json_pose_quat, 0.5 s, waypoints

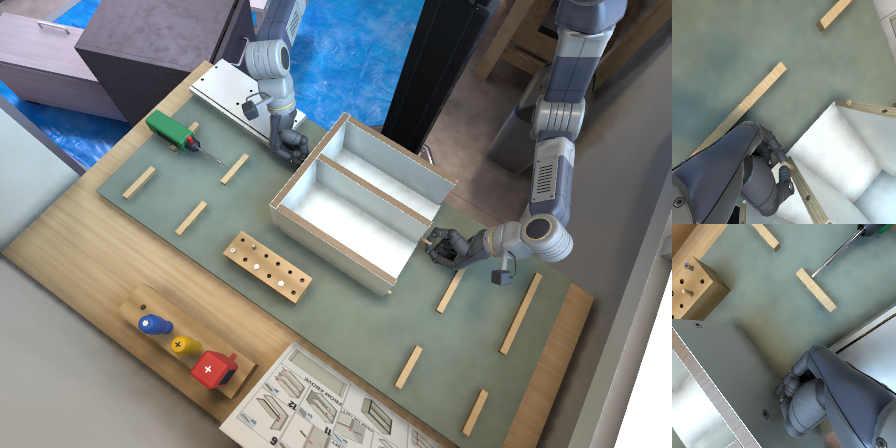R 446 -63 71, 0 87 -50, 33 -47 -82, 0, tips 21 44 80, 17 48 124, 6 43 74, -10 40 67, -22 39 60. L 444 245 65, 3 -95 -31, -27 -31 91, 0, tips 17 -36 106, 19 -54 108, 6 -45 65, -10 -43 57, -22 -42 52. Base. Camera 800 183 840, -33 -14 -93, -55 83 7
{"right": {"position": [0.446, -0.063, 0.071], "rotation": [0.493, -0.853, -0.146, -0.084], "gripper": 0.000, "thumb": [0.021, 0.044, 0.080], "index": [0.017, 0.048, 0.124], "middle": [0.006, 0.043, 0.074], "ring": [-0.010, 0.040, 0.067], "little": [-0.022, 0.039, 0.060]}, "left": {"position": [0.444, 0.245, 0.065], "rotation": [0.579, 0.804, -0.101, 0.090], "gripper": 0.000, "thumb": [0.017, -0.036, 0.106], "index": [0.019, -0.054, 0.108], "middle": [0.006, -0.045, 0.065], "ring": [-0.010, -0.043, 0.057], "little": [-0.022, -0.042, 0.052]}, "base": [0.000, 0.000, 0.000]}

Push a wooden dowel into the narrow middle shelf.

{"right": {"thumb": [0.021, 0.044, 0.081], "little": [-0.023, 0.039, 0.060]}, "left": {"position": [0.444, 0.241, 0.060], "rotation": [0.610, 0.781, -0.096, 0.093], "thumb": [0.017, -0.039, 0.104], "index": [0.019, -0.050, 0.106], "ring": [-0.011, -0.043, 0.057], "little": [-0.021, -0.042, 0.052]}}
